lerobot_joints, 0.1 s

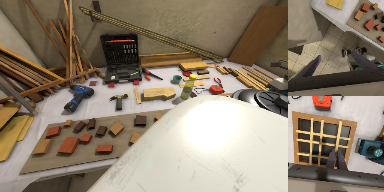R joints 91 146 -89 77 -91 92 -31, -104 -717 62, 0 1 -100, -61 -79 -1, 9. L joints 116 74 -85 121 113 -112 51, 330 330 225, 0 0 -100, 0 -100 0, 128. Torso joints 363. Base. Camera 125 -60 464, 48 -51 -71, -73 -68 0
{"right_j1.pos": 91.1, "right_j2.pos": 145.9, "right_j3.pos": -88.7, "right_j4.pos": 77.5, "right_j5.pos": -91.2, "right_j6.pos": 91.9, "right_j7.pos": -30.7, "right_grip.pos": 7, "left_j1.pos": 116.5, "left_j2.pos": 74.2, "left_j3.pos": -85.1, "left_j4.pos": 120.6, "left_j5.pos": 112.8, "left_j6.pos": -111.6, "left_j7.pos": 51.1, "left_grip.pos": 100, "t1.pos": 362.7, "forward.pos": 0.0, "left.pos": 0.0, "turn_left.pos": 0.0}

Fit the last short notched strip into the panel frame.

{"right_j1.pos": 92.4, "right_j2.pos": 145.8, "right_j3.pos": -89.0, "right_j4.pos": 77.8, "right_j5.pos": -92.5, "right_j6.pos": 92.2, "right_j7.pos": -30.2, "right_grip.pos": 0, "left_j1.pos": 116.4, "left_j2.pos": 74.3, "left_j3.pos": -85.1, "left_j4.pos": 120.8, "left_j5.pos": 112.7, "left_j6.pos": -111.4, "left_j7.pos": 51.1, "left_grip.pos": 100, "t1.pos": 364.3, "forward.pos": 0.0, "left.pos": 0.0, "turn_left.pos": 0.0}
